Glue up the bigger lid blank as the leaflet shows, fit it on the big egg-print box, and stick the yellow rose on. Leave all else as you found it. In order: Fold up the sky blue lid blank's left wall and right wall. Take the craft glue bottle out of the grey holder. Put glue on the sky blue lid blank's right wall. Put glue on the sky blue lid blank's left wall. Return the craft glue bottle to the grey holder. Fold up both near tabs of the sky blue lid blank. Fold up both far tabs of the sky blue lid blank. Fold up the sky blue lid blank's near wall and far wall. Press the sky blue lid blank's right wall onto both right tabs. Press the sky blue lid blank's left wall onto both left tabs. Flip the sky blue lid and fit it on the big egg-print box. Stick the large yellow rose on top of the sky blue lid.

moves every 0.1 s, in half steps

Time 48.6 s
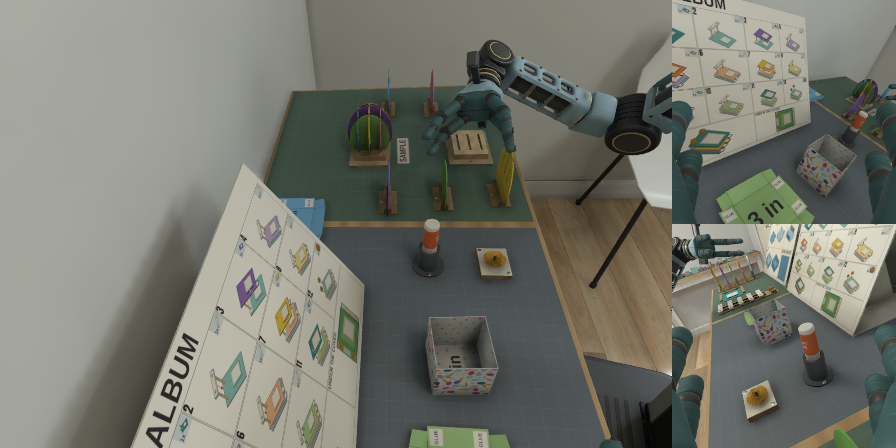C544 R546608405463514408412526540112t519434631i519566631m481566631r481434631e635626433 L530594266439512578574471561111t519566631i519434631m481434631r481566631e621626255

R503498500 L503498500
R503494500 L503492500
R502480501e500482500 L502480501e498482499
R502462501e499464502 L502462501e498464499
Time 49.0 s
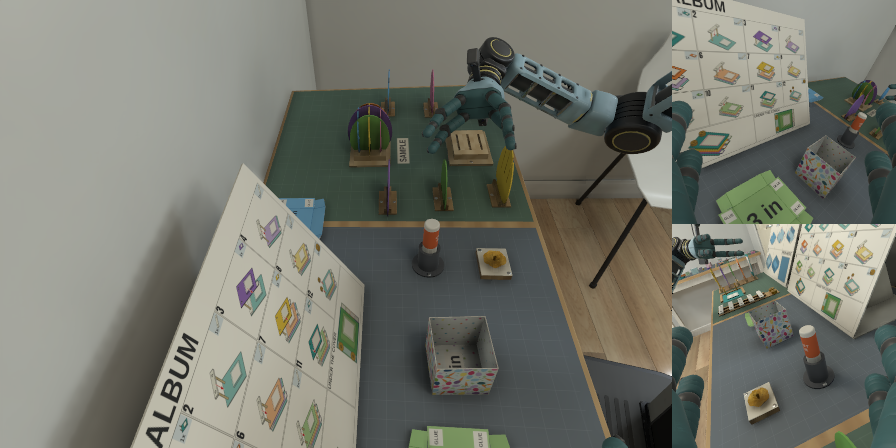C544 R546605405463514408412527540112t519434631i519566631m481566631r481434631e635625433 L530592266439512579574471561111t519566631i519434631m481434631r481566631e621625255

R502446501e499450502 L502446501e498450499
R503442500e499448502 L503440500e497448497
R503444500e499450502 L503444500e498448499
R503456500e501452498 L503456500e502452504
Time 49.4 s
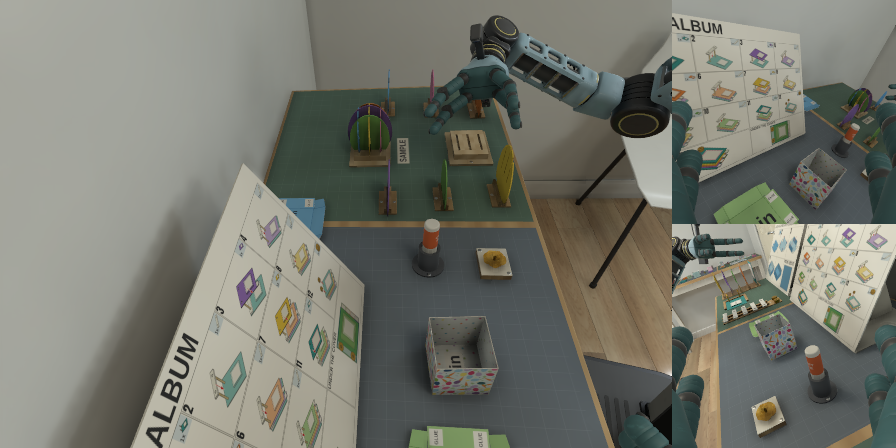C544 R546595405463514408412527540112t519434631i519566631m481566631r481434631e635616434 L530582265439512578574471561111t519566631i519434631m481434631r481566631e621616254

Re503466497 Le503466505
hold
R502498501 L502498501
hold
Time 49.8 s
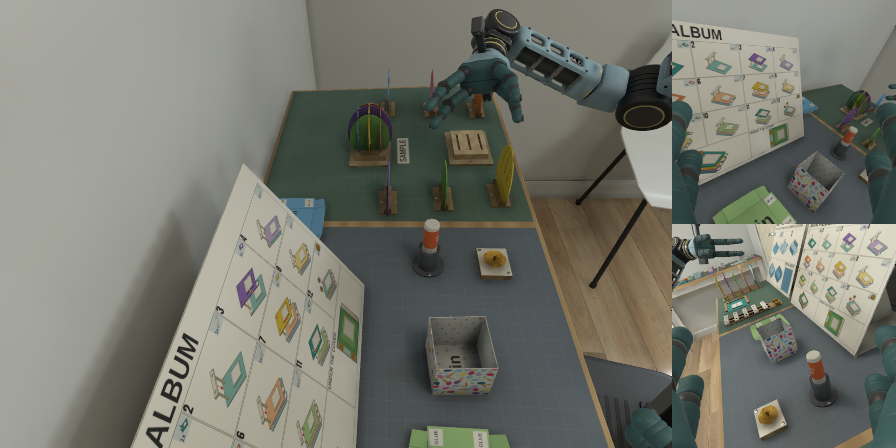C544 R546593405463514408412527540112t519434631i519566631m481566631r481434631e635612433 L530580266439512579574471561111t519566631i519434631m481434631r481566631e621611255

hold
R503498500
hold
R500500503502506494500 L502502513496500499500
R496504505506512487500 L502510528489502498500
R491506508511518478500 L500516545483504496500
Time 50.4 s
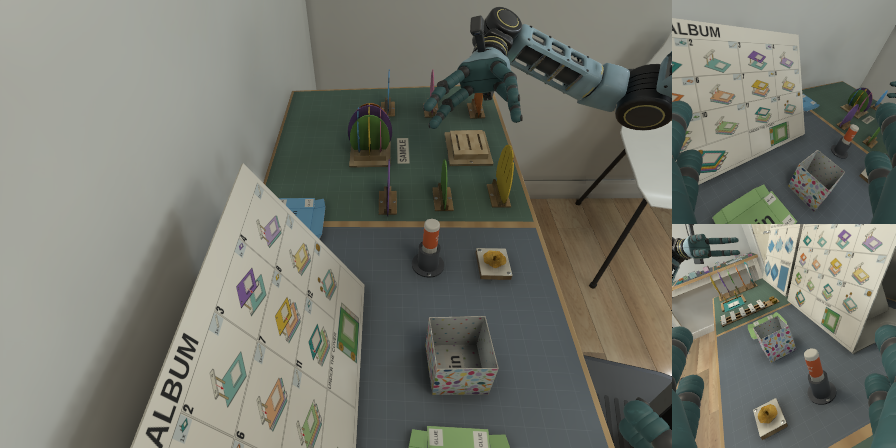C544 R546594405461515409414528542112t519434631i519566631m481566631r481434631e636612434 L530580267439513578573472562111t519566631i519434631m481434631r481566631e622612255

R488508508515524473500 L501520557478504494500
R486508509518526470500 L500524564474504493500
R485508511518528470500 L496526568473506492500
R486508509517530472500 L493526566473506492500
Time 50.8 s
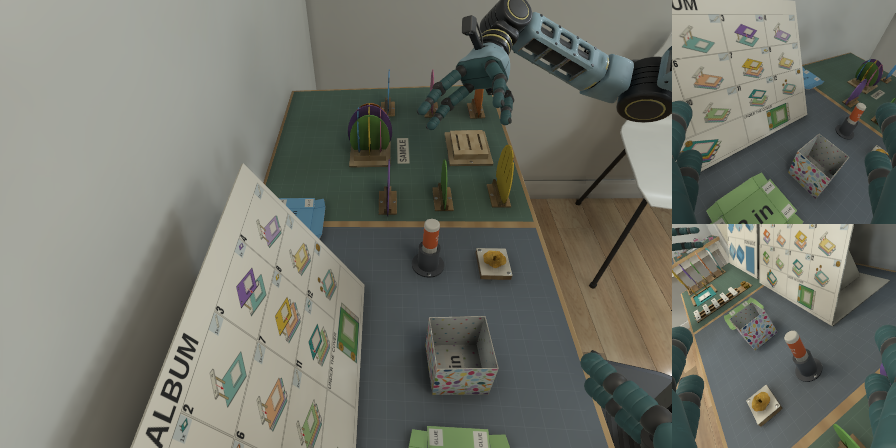C544 R543596407452533419428538558112t519434631i519566631m481566631r481434631e637610438 L530585279442529577574479564111t519566631i519434631m481434631r481566631e623611254

R488508508520532475500 L492526564473506492500
R488506508521532476500 L489524562471508491500
R489504506521532479500 L489524562471508491500
R489504506521532479500 L487524563471508491500
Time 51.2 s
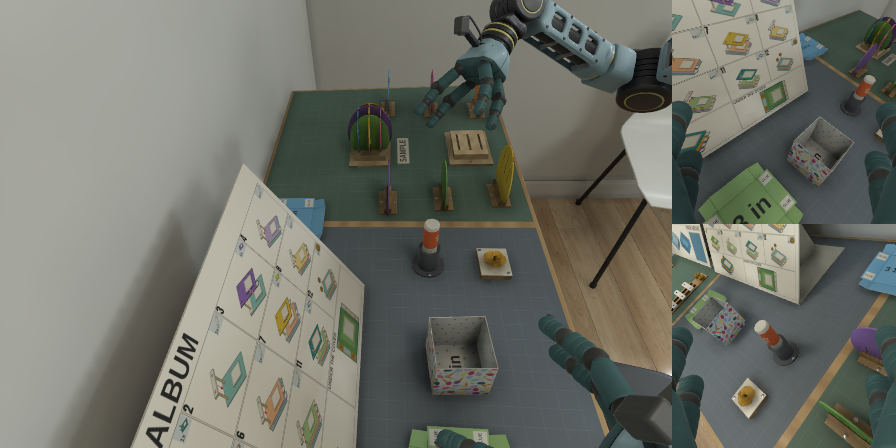C544 R540598409444551435448539576112t519434631i519566631m481566631r481434631e637607442 L527591290448545572576486563111t519566631i519434631m481434631r481566631e620608249

R489506506523534480500 L488526566473508492500
R489506506523534480500 L489526567473508492500
R489508506521534482500 L492526570474510490500
R489506506520536483500 L495524573472510489500
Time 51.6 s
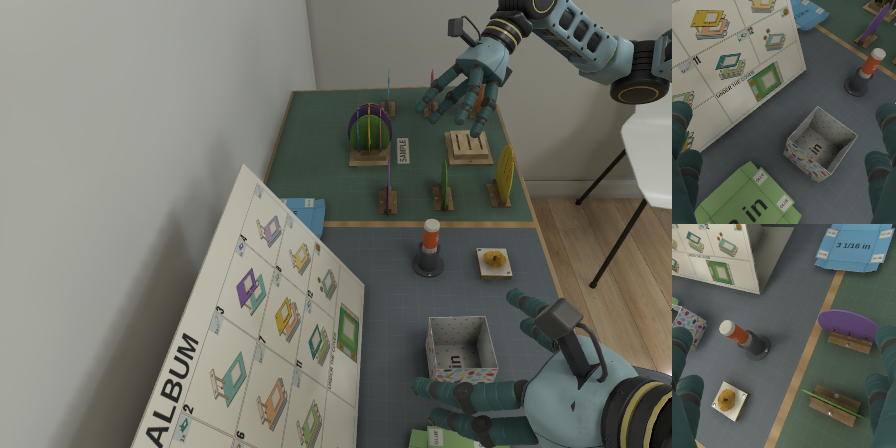C544 R537600410440566456471533590112t519434631i519566631m481566631r481434631e634604444 L525596303455560566579492561111t519566631i519434631m481434631r481566631e611603242

R488506505520536483500 L498524572472510489500
R488506505520538486500 L504526572474510490500
R488508505520538486500 L510526570477510490500
R490506505520538486500 L513524564478510492500
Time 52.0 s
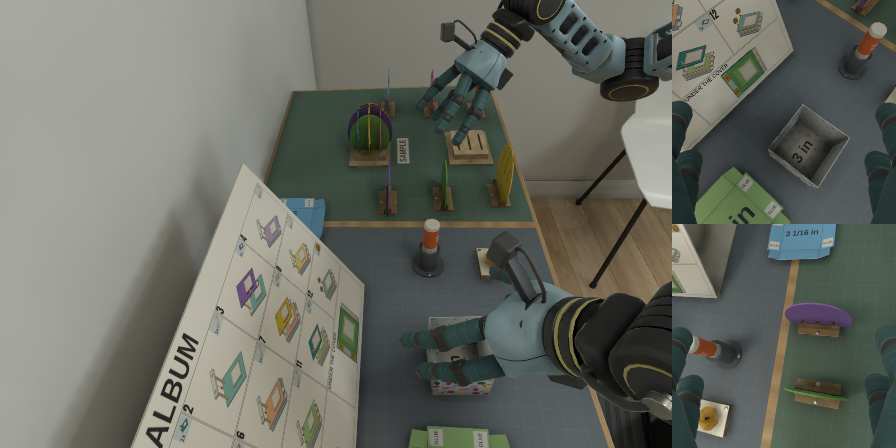C544 R534601412439576479496523597112t519434631i519566631m481566631r481434631e628603443 L525601316463573557582497557111t519566631i519434631m481434631r481566631e596596238

R490506505520538486500 L514520557480510493500
R488508505518538489500 L512518547484508494500
R486510507516540490500 L511514539487506494500
R486510507514542493500 L509508526493504496500
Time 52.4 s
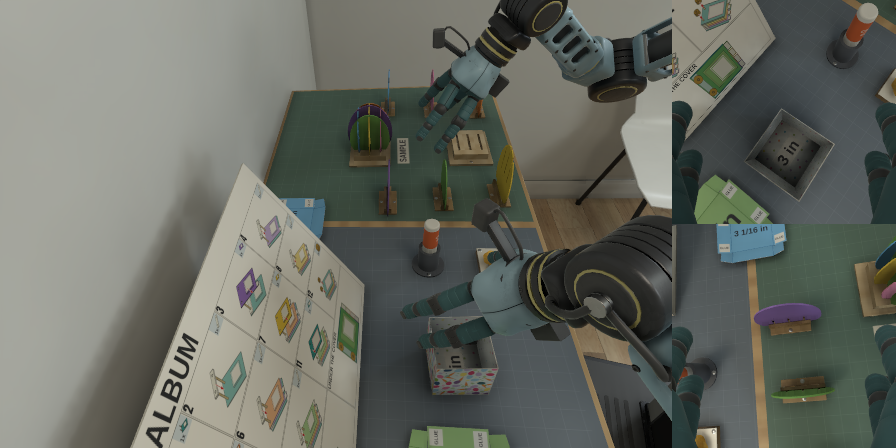C544 R532603413442582500518512598112t519434631i519566631m481566631r481434631e620601440 L527605324468580551585500553111t519566631i519434631m481434631r481566631e585592241

R486508507514542496500 L505502512496502499500
R486508507513542498500
R486508507511540499500
R488508505508534499500
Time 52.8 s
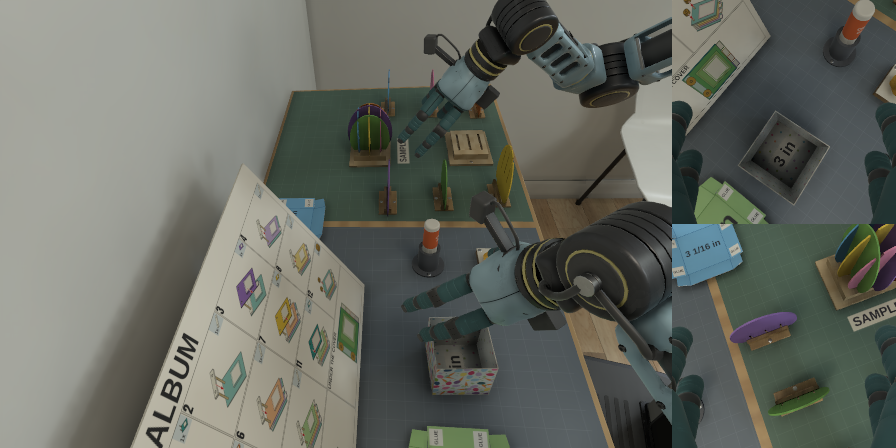C544 R529605415449582524546503589112t519434631i519566631m481566631r481434631e613600435 L528606327470582549585500552111t519566631i519434631m481434631r481566631e583592242

R490508505507526498500
R496504505504516498500
hold
hold
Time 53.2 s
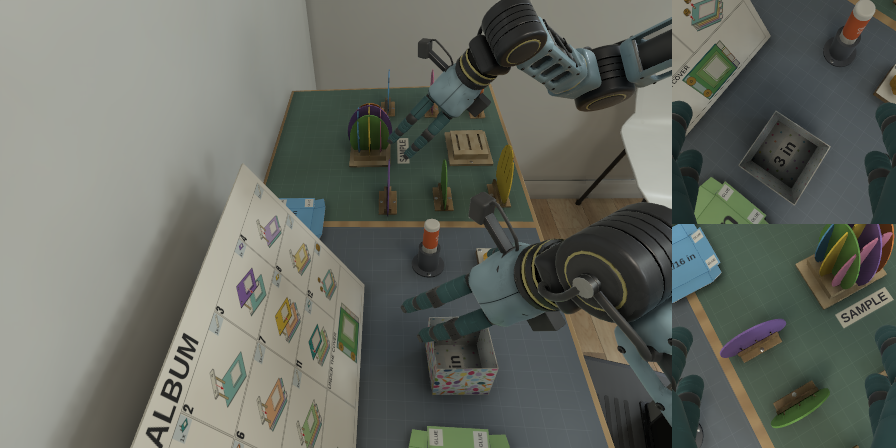C544 R528606416453582533557500582112t519434631i519566631m481566631r481434631e610600432 L528606326470582549585500552111t519566631i519434631m481434631r481566631e583592242

R503498500
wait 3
L504498501
R504498501
L504498501
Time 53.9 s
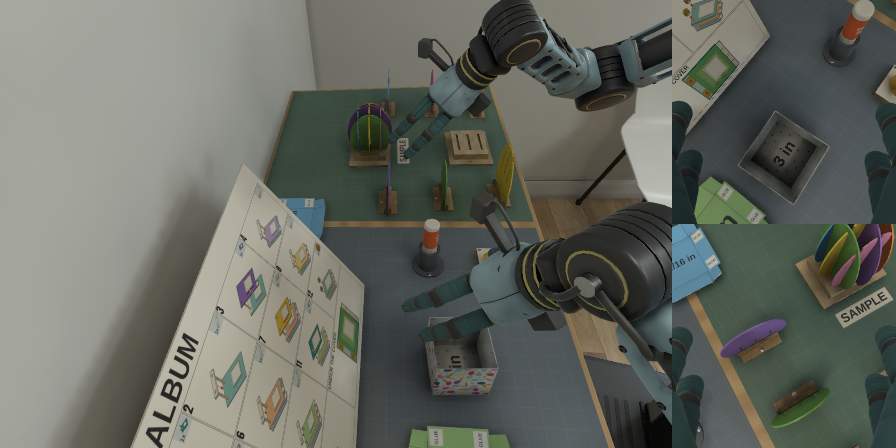C544 R528606416453582533557500582112t519434631i519566631m481566631r481434631e610600432 L528606327470582549585500552111t519566631i519434631m481434631r481566631e583592242

hold
hold
hold
B502495507
B507486519
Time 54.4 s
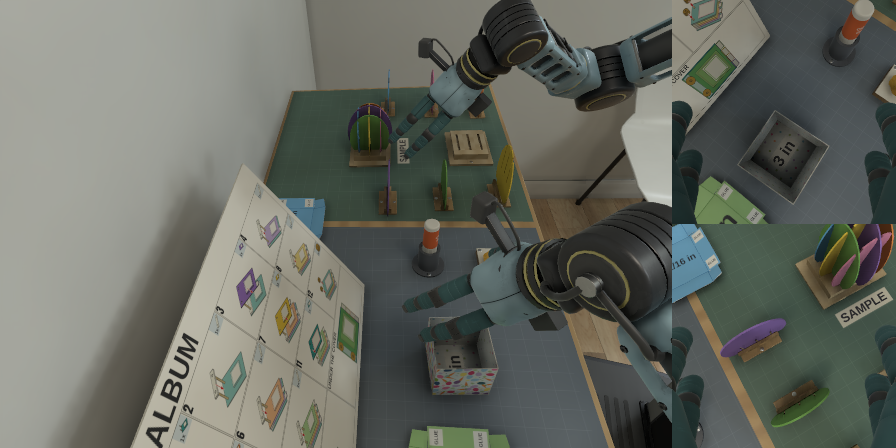C544 R527606416453582532556500583112t519434631i519566631m481566631r481434631e609600433 L528606326469582549585500553111t519566631i519434631m481434631r481566631e584592242

B514476533
B519467546
B523459557
B527453565
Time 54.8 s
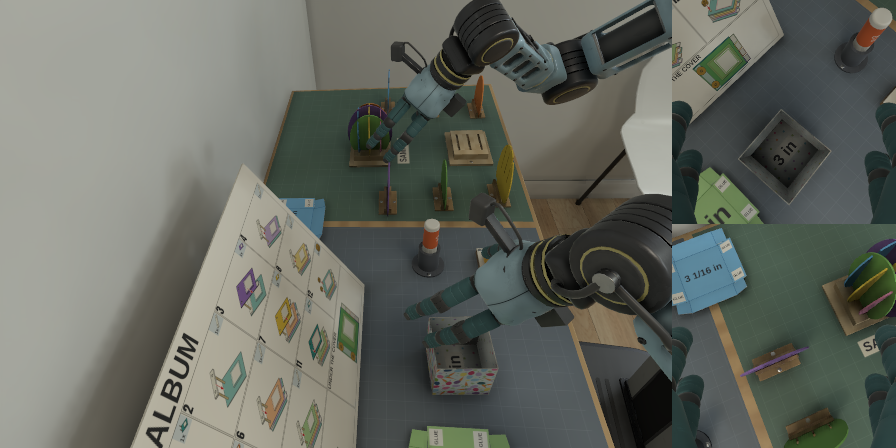C544 R517606415450582527547500588112t519434631i519566631m481566631r481434631e594600442 L527606326464582545579500562111t519566631i519434631m481434631r481566631e593593250

B530450570
B531449573
R500500500 B530449572
B528452568
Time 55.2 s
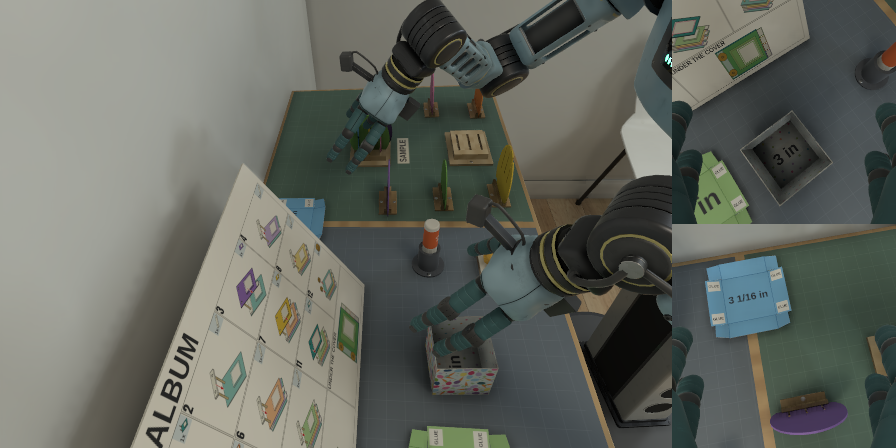C544 R495606409445582514524500597112t519434631i519566631m481566631r481434631e566600453 L526606325455582535562500579111t519566631i519434631m481434631r481566631e608592265

B525457560
B520464550
B515473539
B510483525
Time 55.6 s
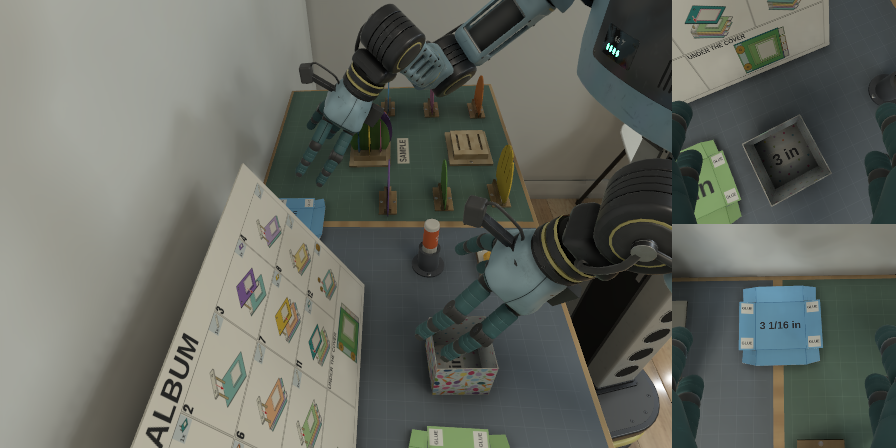C544 R481606403443582505509500600112t519434631i519566631m481566631r481434631e545600457 L526606325450582527548501588111t519566631i519434631m481434631r481566631e616592278

B504492511
hold
hold
hold
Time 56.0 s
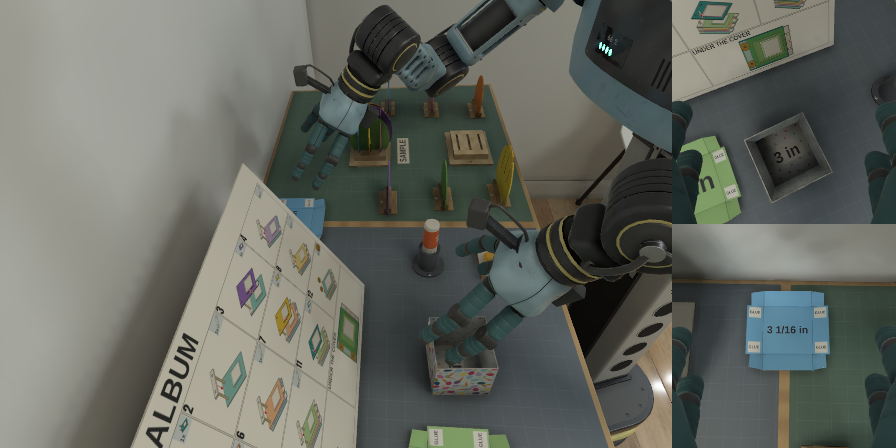C544 R481606401443582504507500600112t519434631i519566631m481566631r481434631e543600457 L526606324449582527547500588111t519566631i519434631m481434631r481566631e617592279

hold
hold
hold
hold
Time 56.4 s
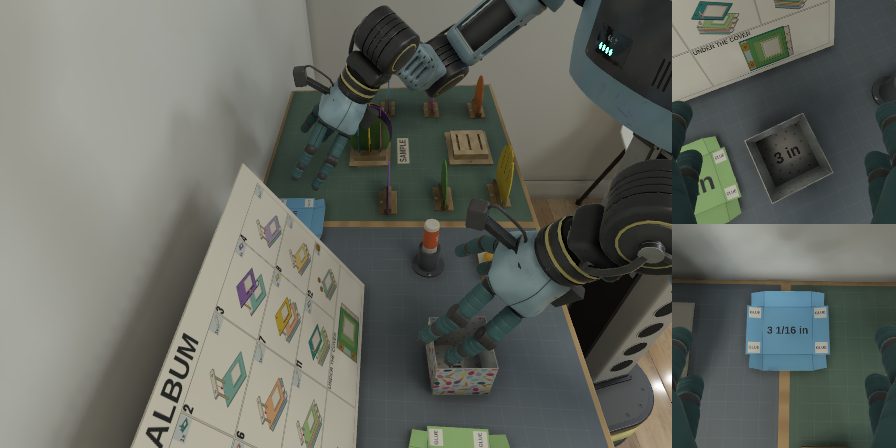C544 R480606401443582504507500600112t519434631i519566631m481566631r481434631e543600457 L526606324449582527547500588111t519566631i519434631m481434631r481566631e617592279

hold
Rt500496498i500504498m500504498r500496498
Rt500487493i500514493m500514493r500486493
Rt500478487i500523487m500523487r500477487
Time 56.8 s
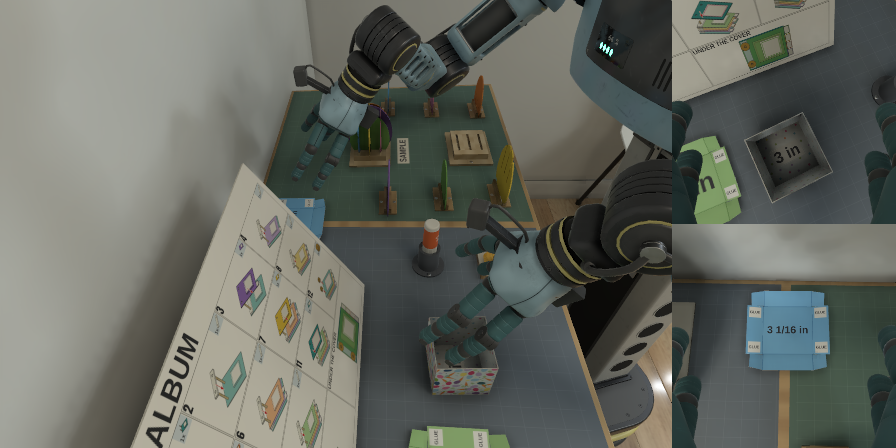C544 R480606401443582504507500600112t519430629i519569630m481569630r481431630e543600457 L526606324449582527547500588111t519566631i519434631m481434631r481566631e617592279

Rt500476484i500524484m500524484r500476484
Ri500518487m500518487r500482487
hold
hold
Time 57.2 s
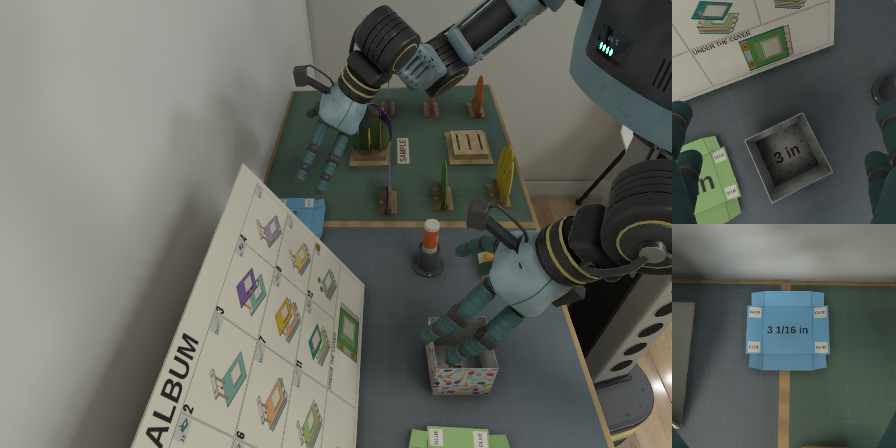C544 R480606401443582504507500600112t519407614i519593615m481593614r481407614e543600457 L526606324449582527547500588111t519566631i519434631m481434631r481566631e617592279

Rt500499499
hold
Lt500504498i500496498m500496498r500504498
Lt500513493i500487493m500487493r500513493
Lt500522487i500478487m500478487r500522487
Lt500524484i500476484m500476484r500524484
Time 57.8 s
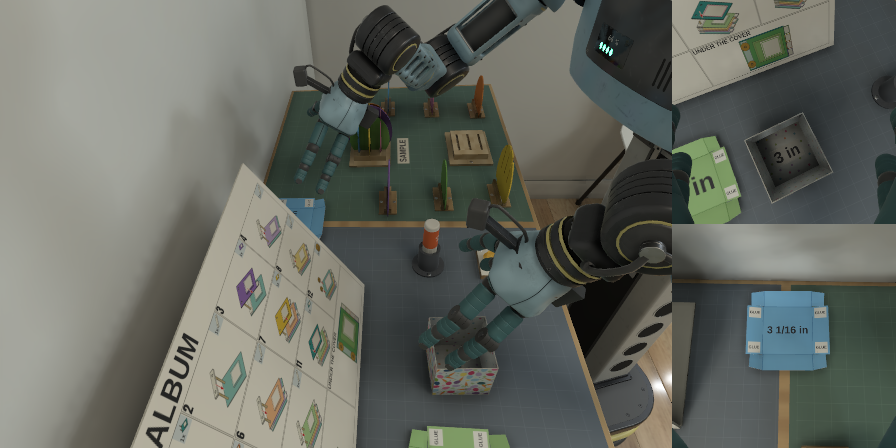C544 R480606401443582504507500600112t519406613i519594613m481595613r481405613e543600457 L526606324449582527547500588111t519578625i519424626m481424626r481576626e617592279

Li500482487m500482487r500518487
hold
hold
Lt500501499i500498498m500498498r500502498
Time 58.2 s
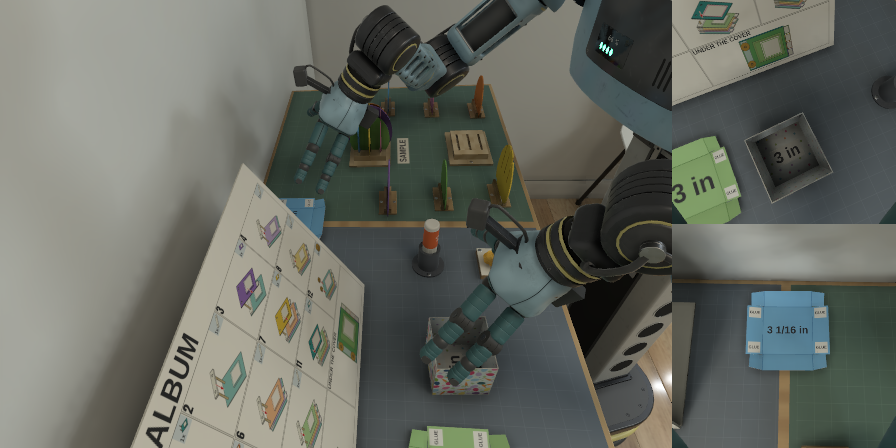C544 R480606401443582504507500600112t519406613i519594613m481595613r481405613e543600457 L526606324449582527547500588111t519594613i519406614m481406614r481594614e617592279

R500500503t500505504i500495504m500495504r500505504
R486514504t500513509i500487509m500486509r500514509
R471532506t500513508i500487508m500487508r500513508
R452554509t500512507m500490505r500510505
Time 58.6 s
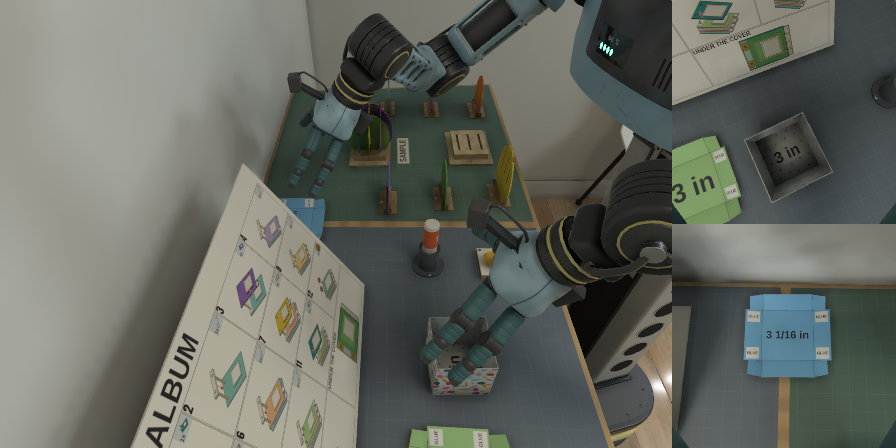C544 R477610402443582504507500600112t519418621i519583621m481583621r481417621e543600457 L526606324449582527547500588111t519594613i519407614m481407614r481593614e617592279

R440566511t500504502i500493504m500497501r500503501
R435570510t500503502i500497501m500496502r500504502
R438568510t500500501i500498501m500499501r500501501
R447558509t500505503i500491505m500491505r500509505
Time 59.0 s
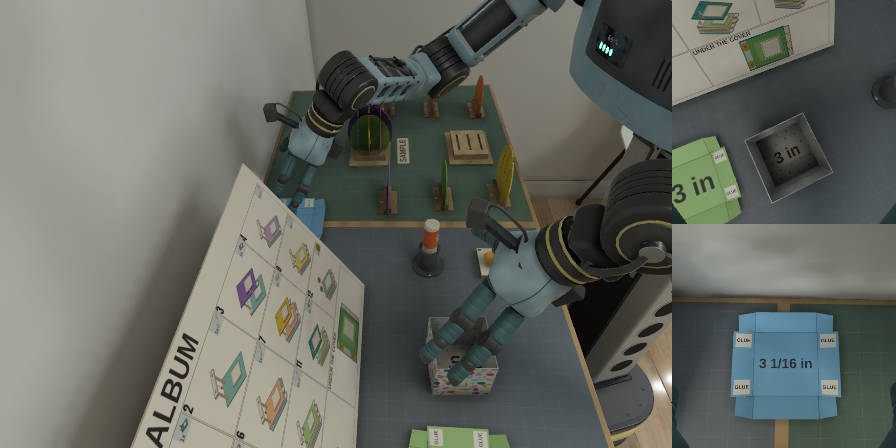C544 R465622403444582504507499600112t519421623i519579623m481580623r481420623e543600457 L526606324449582527547500588111t519594613i519407614m481407614r481593614e617592279

R457546507t500501501i500499501m500498502r500502502
R473528506e494494500
hold
hold
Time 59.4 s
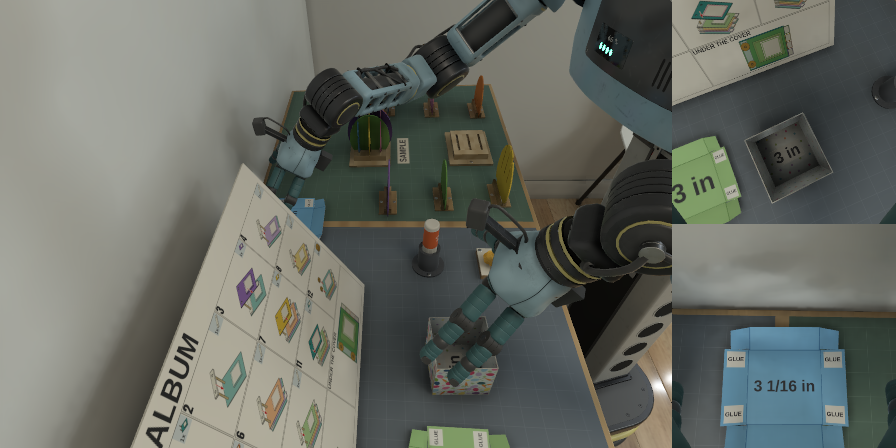C544 R460627404443582504507500600112t519422624i519577624m481578624r481422624e543600456 L526606324449582527547500588111t519594613i519407614m481407614r481593614e617592279

R502500501499500502500
hold
R502502501
R502518501
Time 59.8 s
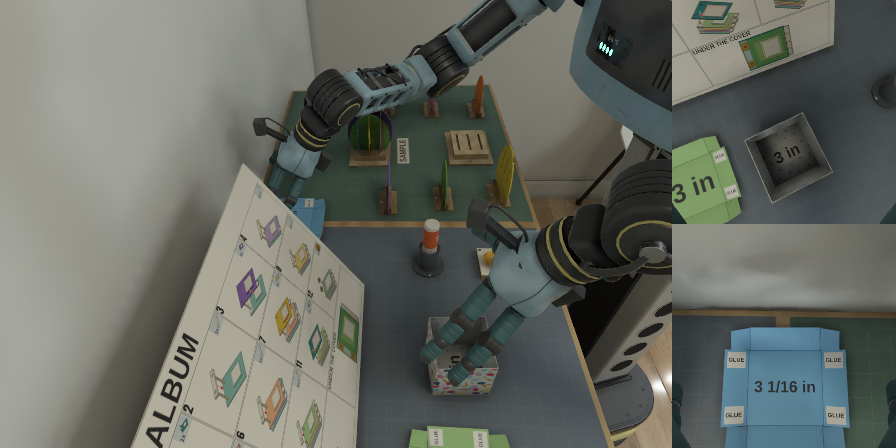C544 R460628404443582504507500600112t519422624i519577624m481578624r481422624e543600457 L526606324449582527547500588111t519594613i519407614m481407614r481593614e617592279

R503540503
R504562501
R504572501
R503564500
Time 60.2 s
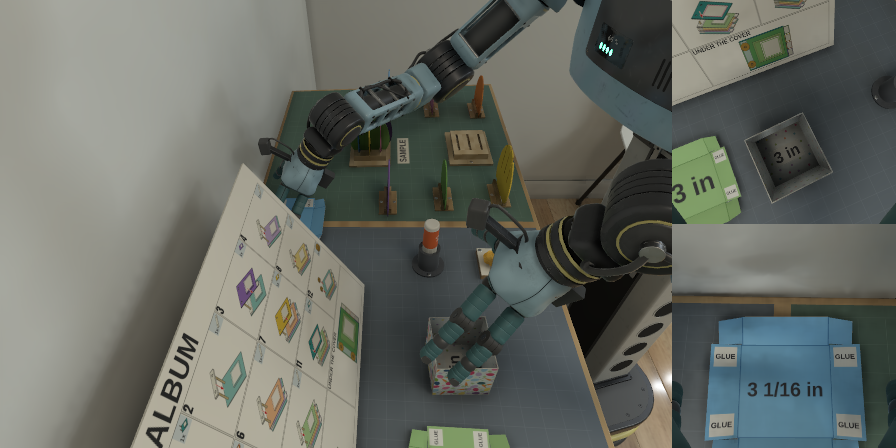C544 R461637404443582504507500600112t519422624i519578624m481578624r481422624e545602456 L526606324449582527547500588111t519594613i519407614m481407614r481593614e617592279

R502550501
R502532501
R503522503
hold
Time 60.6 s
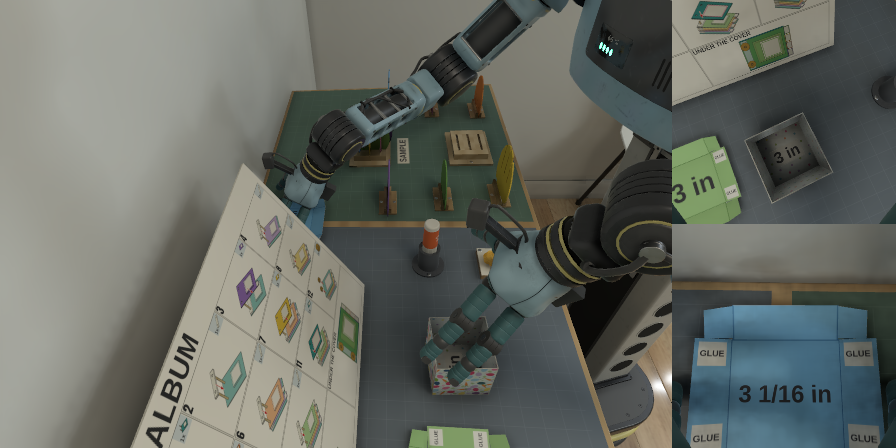C544 R461645404443582504507500600112t519422624i519578624m481578624r481422624e547604455 L526606324449582527547500588111t519594613i519407614m481407614r481593614e617592279

hold
hold
R504500501t500506504i500495504m500494504r500507504
R507498501t500514507i500487507m500486507r500514507
Rt500514506i500487506
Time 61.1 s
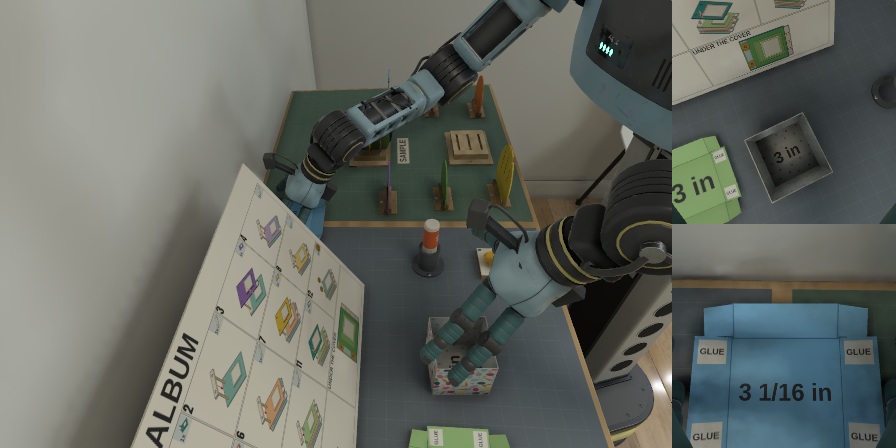C544 R461645404443582504507500600112t519428628i519574627m481576626r481424626e547604456 L526606324449582527547500588111t519594613i519407614m481407614r481593614e617592279

Rt500513503i500486504m500485505r500513505
Rt500512501i500489502m500496502r500502501
R500502503t500513500i500486501m500500501r500499500
Rt500512500i500488500m500502499
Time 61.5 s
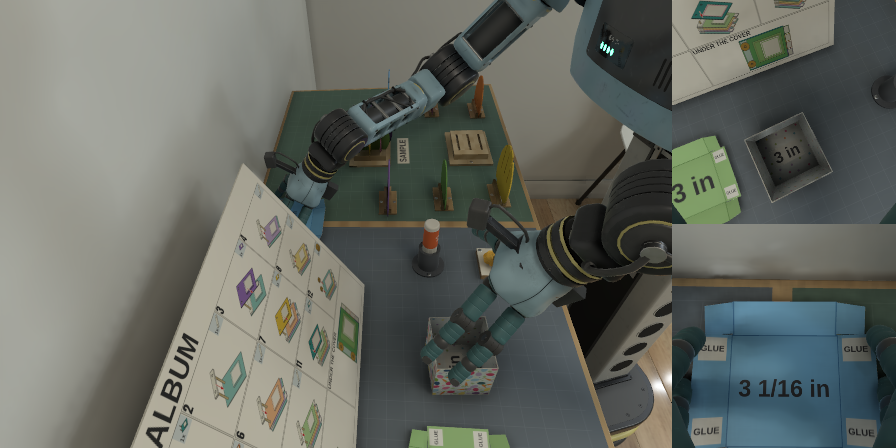C544 R461644404443582504507500600098t519445631i519558631m481572627r481427627e547604456 L526606324449582527547500588111t519594613i519407614m481407614r481593614e617592280

R500500503t500505500i500489500
R502498501t500504500i500496500
R502494501t500501500m500497501r500504501
R502492501t500505500i500495501m500491504r500509504
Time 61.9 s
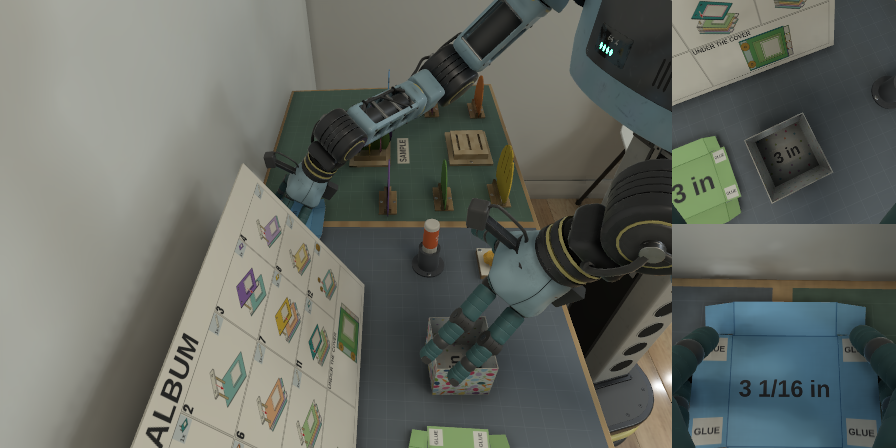C544 R461644404443582504507500600082t519452631i519550631m481573627r481427628e547604456 L526606324449582527547500588111t519594613i519407614m481407614r481593614e617592280

R500490503t500507501i500490501m500487506r500513505
R500488503m500488505r500512505
R502488501t500505500i500493500r500512504
R502490501m500490504r500511504
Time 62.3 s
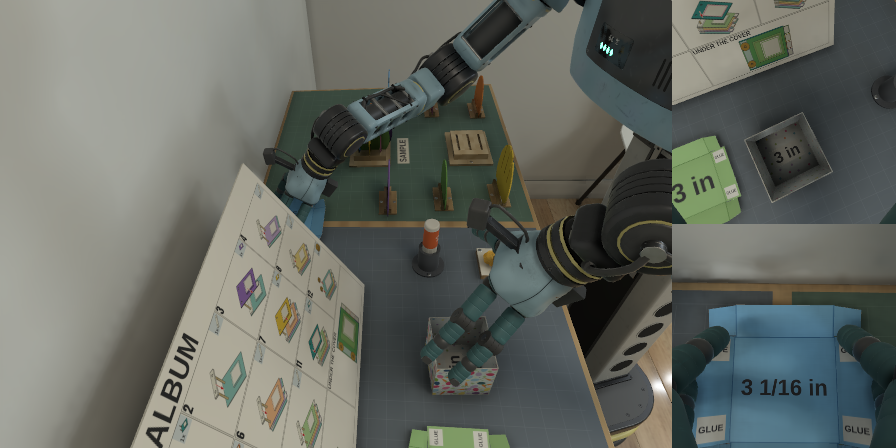C544 R462642404443582504507500600067t519458632i519541632m481569629r481432630e547604456 L526606324449582527547500588111t519594613i519407614m481407614r481593614e617592279

R500492503
R500494503
R500496503t500493500i500508499m500489501r500510501e493494505
R502496501m500482500r500515499
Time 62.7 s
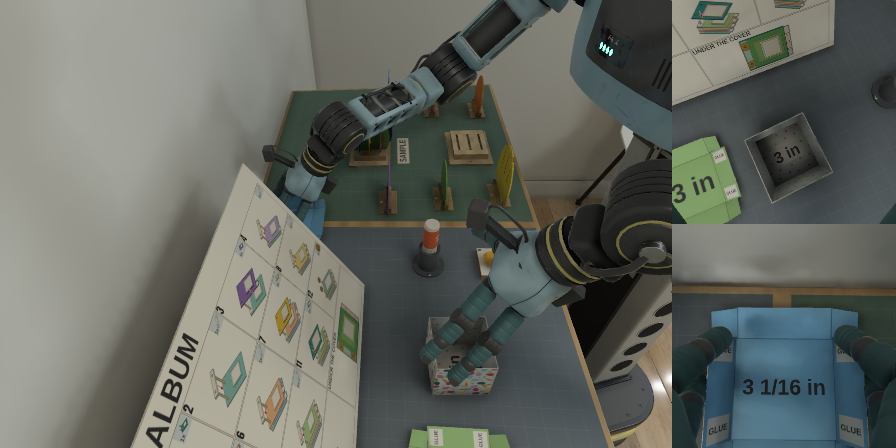C544 R461641404443582504507500600066t519459631i519541632m481563632r481439632e546604456 L526606324449582527547500588111t519594613i519407614m481407614r481593614e617592280

Rm500482499r500515498
Rt500497500m500485498r500513498
R502498501m500488497r500511498
hold
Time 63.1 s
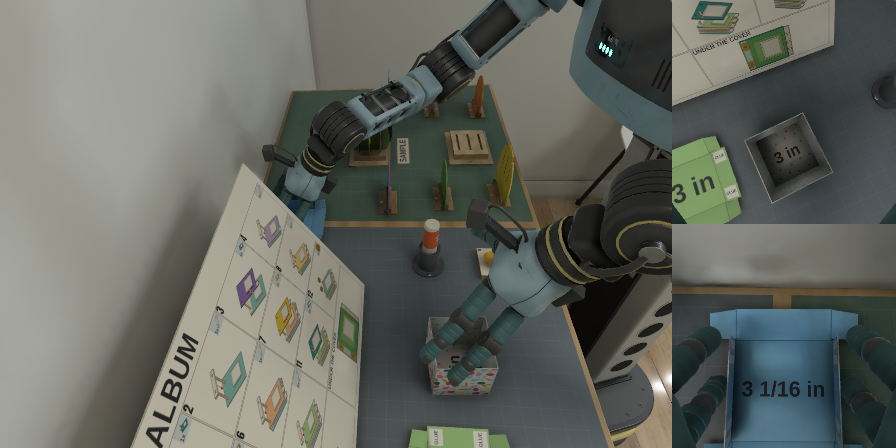C544 R461641404443582504507500600079t519452631i519547631m481544630r481454630e546603457 L526606324449582527547500588111t519594613i519407614m481407614r481593614e617592279

hold
Rr500502500
Rm500498500
Rm500499501r500500501
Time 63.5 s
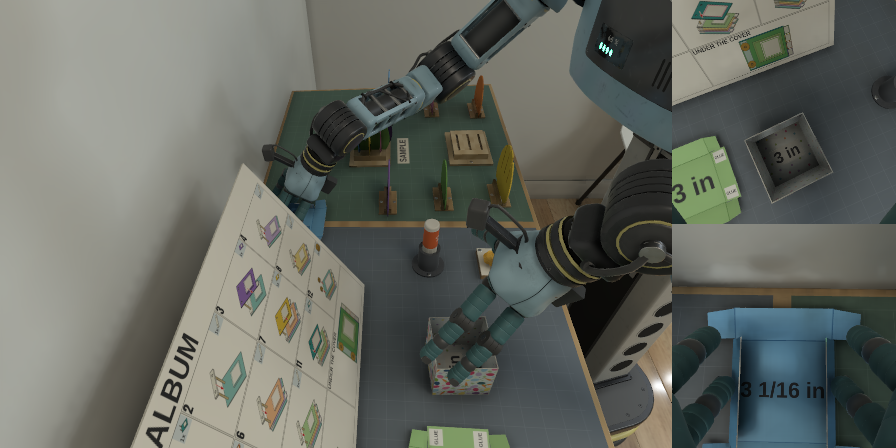C544 R461641404443582504507500600079t519452631i519547631m481540629r481458629e546603457 L526606324449582527547500588111t519594613i519407614m481407614r481593614e617592279

Rm500503502r500498501
Rr500496501
R500498503m500507502r500495501
hold
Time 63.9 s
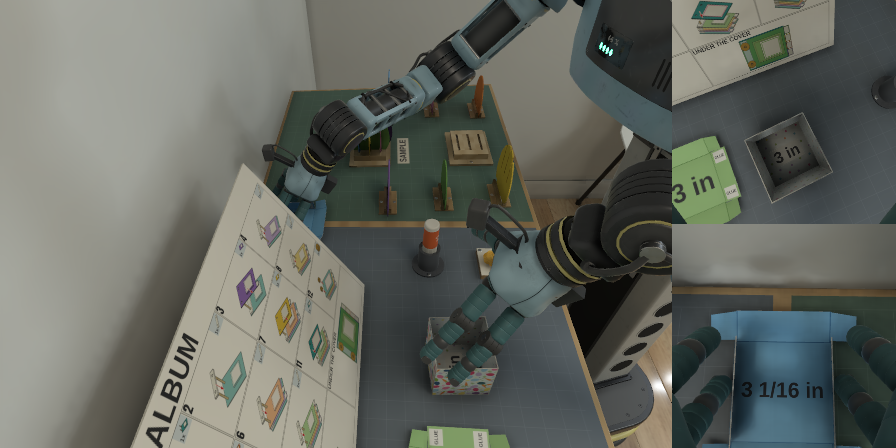C544 R461641404443582504507500600079t519452631i519547631m481544630r481454631e546603457 L526606324449582527547500588111t519594613i519407614m481407614r481593614e617592279

hold
R503498503
hold
hold
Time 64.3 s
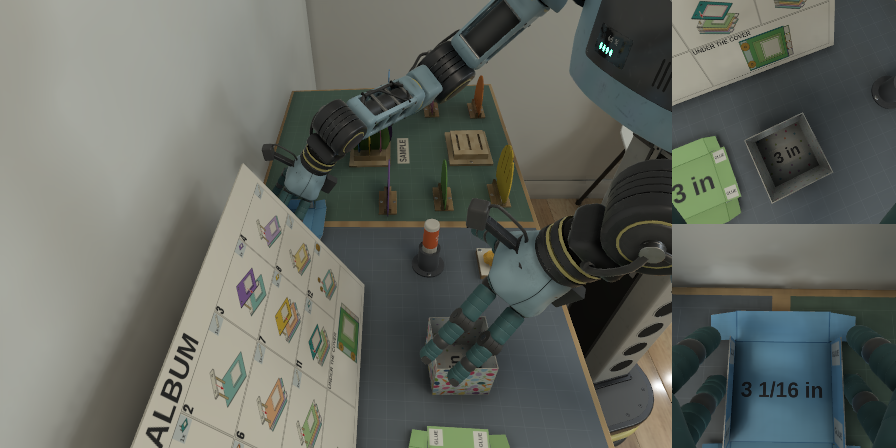C544 R461640404443582504507500600079t519452631i519547631m481548631r481452631e546603457 L526606324449582527547500588111t519594613i519407614m481407614r481593614e617592279

R502486501
R502472501
R502458501
R502454501
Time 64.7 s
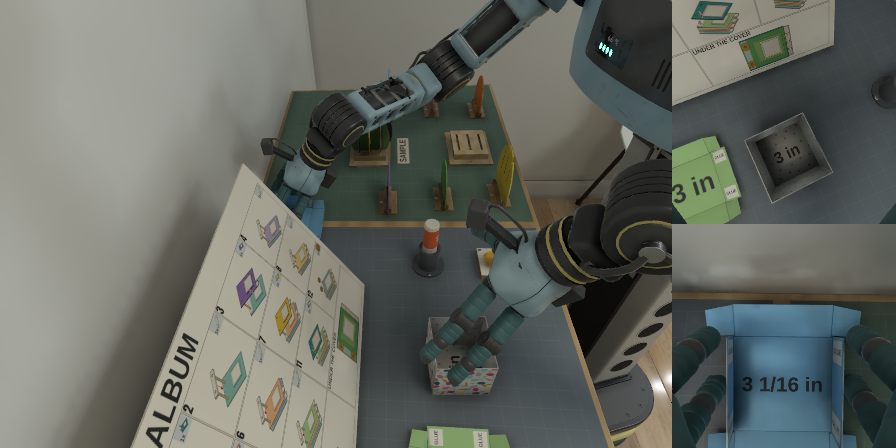C544 R461637404443582504507500600079t519452631i519548631m481548631r481452631e545602457 L526606324449582527547500588111t519594613i519407614m481407614r481593614e617592279

R500456500
R502464501
R502478501
hold
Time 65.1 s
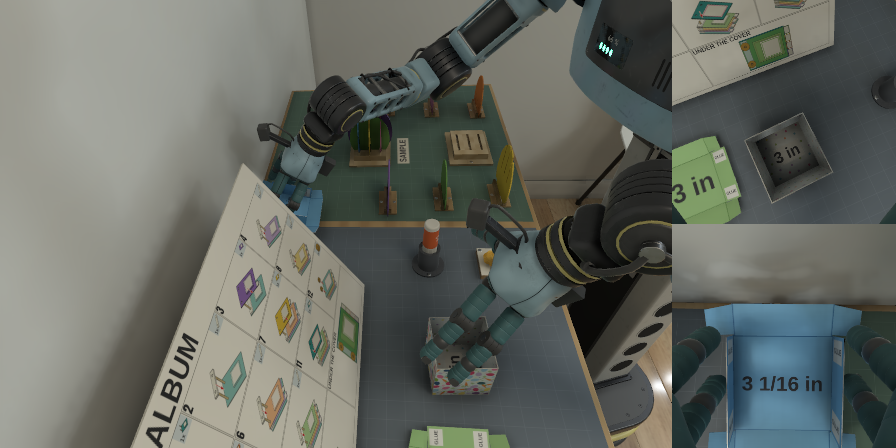C544 R461630404443582504507500600079t519452631i519548631m481548631r481452631e544601457 L526606324449582527547500588111t519594613i519407614m481407614r481593614e617592279

hold
R502498501
hold
R502498501500498500500
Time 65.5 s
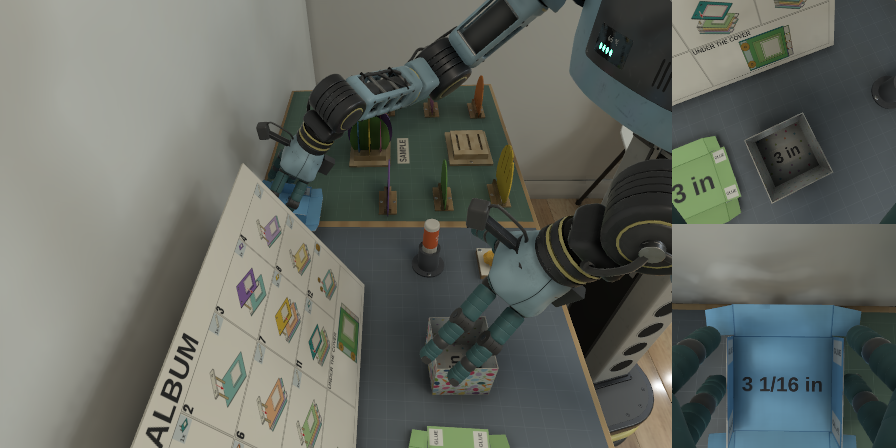C544 R461630404443582504507500600079t519452631i519548631m481548631r481452631e544601457 L526606324449582527547500588111t519594613i519407614m481407614r481593614e617592279

R506500500500490500500
R511502499500482497500
R515506498501472496500
R520506496500464494500
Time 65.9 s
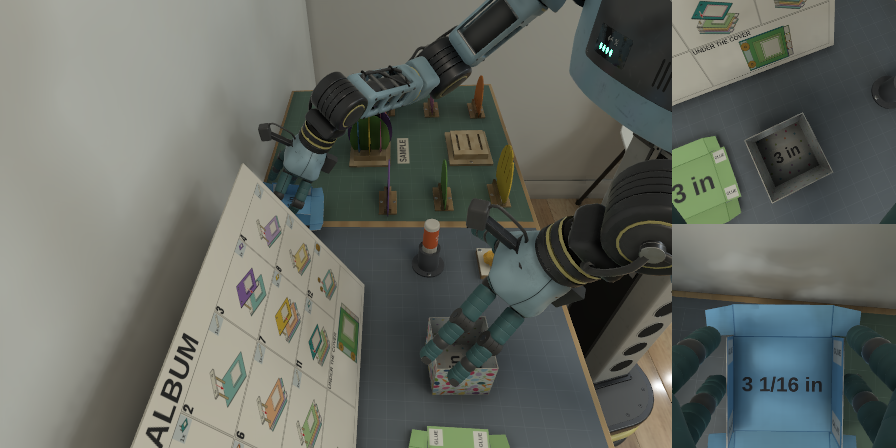C544 R463630403444583499497500600079t519452631i519548631m481548631r481452631e545601459 L526606324449582527547500588111t519594613i519407614m481407614r481593614e617592279

R522508496500458494500e505496536
R522506496500456497500
R522508496500456497500
R522508496500456497500
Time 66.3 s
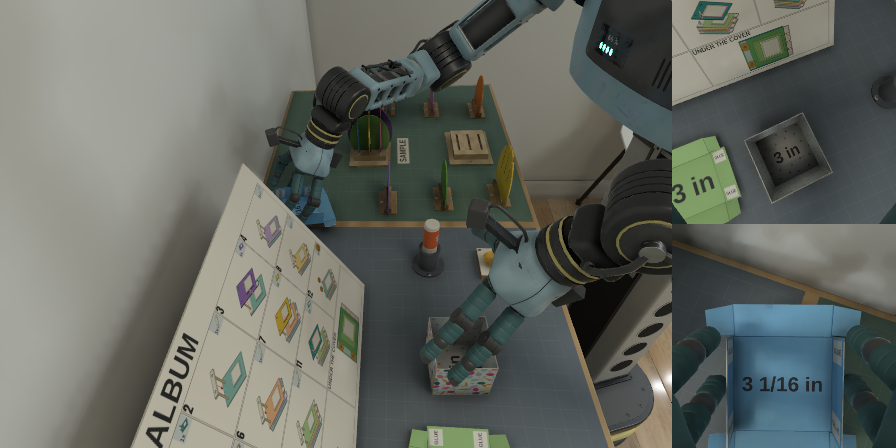C544 R467632402448584484471500596079t519452631i519548631m481548631r481452631e546601466 L526606324449582527547500588111t519594613i519407614m481407614r481593614e617592280

R522508496498456499500
R522508496497456500500
R522508496496456502500
R522508496496456505500
